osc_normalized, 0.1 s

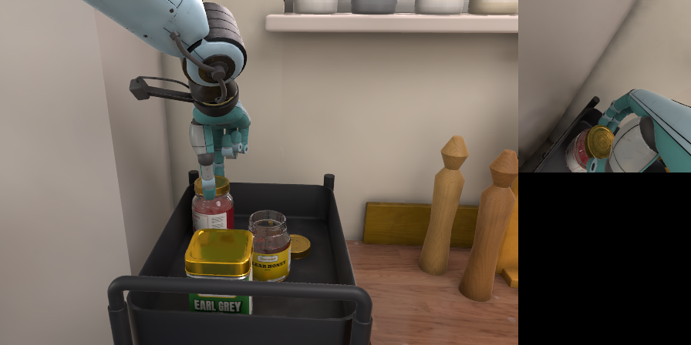R 496 -675 793, -1 -1 -100, 86 -52 0, 52, tips 19 20 148, 28 90 149, 7 90 149, -12 51 67, -26 50 61. Camera -78 -390 1069, 77 -51 -38, -55 -83 0

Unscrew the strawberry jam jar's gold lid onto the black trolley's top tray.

[0.000, 0.000, 0.000, 0.001, 0.002, 0.088, 0.34, 0.000, 0.000, 0.000, 0.000, 0.000, 0.000, 0.000, 0.000, 0.000, 0.000, 0.000, 0.000, 0.000, 0.000, 0.000]
